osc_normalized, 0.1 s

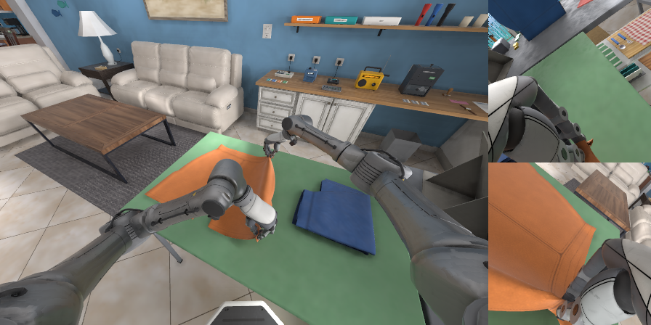R 789 -152 72, 0 0 -100, 45 90 0, 0, tips 18 47 134, 18 62 135, 5 57 136, -11 54 132. L 361 -54 118, 0 1 -100, 37 93 1, 0, tips 17 -39 135, 27 -54 136, 7 -55 137, -11 -51 132. Base. Camera 139 -2 636, 73 -1 -69, -2 -100 0

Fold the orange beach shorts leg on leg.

[0.001, 0.001, 0.002, 0.000, 0.000, 0.000, 1.00, 0.000, 0.000, 0.000, 0.000, 0.000, 0.000, 0.000, 0.000, 0.000, 0.000, 0.000, 0.000, -0.001, 0.003, 0.005, 0.000, 0.000, 0.000, 1.00, 0.000, 0.000, 0.000, 0.000, 0.000, 0.000, 0.000, 0.000, 0.000, 0.000, 0.000, 0.000, 0.000, 0.000, 0.000]
